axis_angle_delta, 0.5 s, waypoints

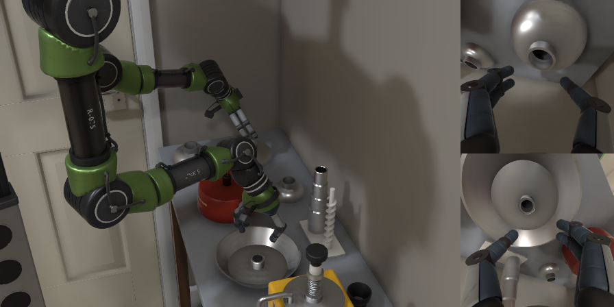R 452 -193 91, 4 15 -99, -52 85 11, 61, tips 0 -40 145, 12 38 147, -12 38 147. L 678 211 90, 37 -38 -85, 42 88 -20, 74, tips 0 46 146, 12 -45 147, -12 -45 147. Camera -176 -1160 1101, 41 72 -56, 86 -51 -2

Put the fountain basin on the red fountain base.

right position: -1.7 -2.5 -1.4; rotation: -0.57 0.28 0.78 11.6; gripper: 6.2; thumb: 0.0 -0.1 0.0; index: 0.0 0.0 0.0; middle: 0.0 0.0 0.0
left position: 0.0 0.1 0.0; rotation: -0.61 -0.18 0.77 0.2; gripper: 7.4; thumb: 0.0 0.0 0.0; index: 0.0 0.0 0.0; middle: 0.0 0.0 0.0
